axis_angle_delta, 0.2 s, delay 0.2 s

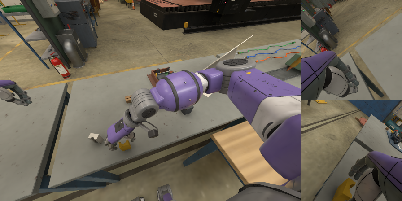R 309 37 64, 0 0 -100, -2 100 0, 56, tips 15 11 124, 24 82 126, 6 82 125, -10 40 66. L 560 380 169, 0 0 -100, -100 4 0, 0, tips 15 -44 124, 24 -53 126, 6 -51 125, -10 -41 60. Base. Head -19 50. Camera 147 -25 491, 61 -21 -77, -33 -95 0

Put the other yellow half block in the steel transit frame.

right position: 0.1 0.0 -0.2; rotation: 0.18 -0.98 -0.12 0.1; gripper: 4.8; thumb: 0.0 0.4 0.0; index: 0.0 -0.5 0.0; middle: 0.0 -0.5 0.0; ring: 0.0 0.1 -0.1
left position: 0.0 0.0 0.0; thumb: 0.0 -0.3 -0.1; index: 0.0 0.2 -0.1; middle: 0.0 0.2 -0.1; ring: 0.0 0.0 0.0
head: 0.1 -0.2
